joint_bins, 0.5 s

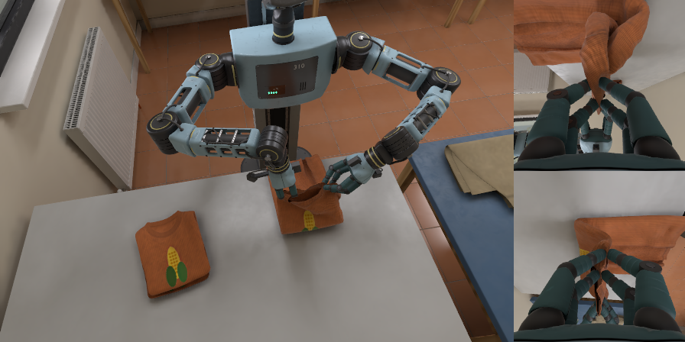R joints 92 35 -80 102 94 -90 -112, 466 -66 960, 8 17 -98, -100 1 -8, 0, tips 19 2 130, 19 17 130, -19 10 132, -19 -6 132. L joints 76 55 -72 108 113 -59 -134, 468 62 960, 6 -74 -67, 100 2 6, 0, tips 19 5 132, 19 -11 132, -19 -6 133, -19 9 132. Torso joints 613. Base. Camera 879 -166 1753, -53 2 -84, 15 99 -6

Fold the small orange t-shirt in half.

128 129 128 130 128 128 129 0 128 128 128 128 128 128 128 128 128 128 128 128 128 129 128 130 128 128 129 0 128 128 128 128 128 128 128 128 128 128 128 128 128 109 128 128
